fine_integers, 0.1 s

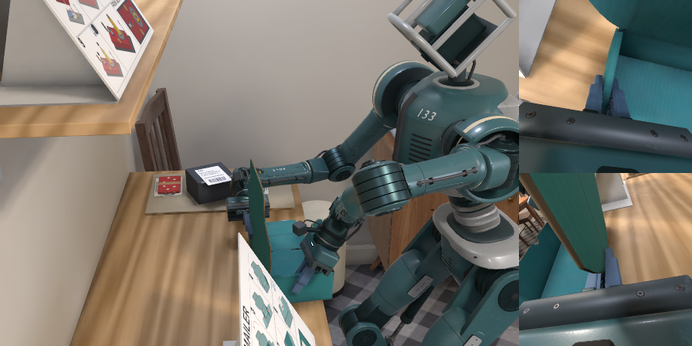R 486 -98 849, 3 97 -26, 100 -3 -1, 3. L 426 116 826, 55 3 -83, -2 -100 -5, 10. Base. Camera 714 1295 1670, -16 -89 -42, -98 18 -2
48621,-9818,84950,-14287,-13732,-10888,271,42628,11567,82577,-29677,466,-8896,1009,0,0,0

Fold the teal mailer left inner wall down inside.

48593,-9850,84963,-14337,-13820,-10863,0,42717,11904,82379,-29310,183,-8568,559,573,3205,-749
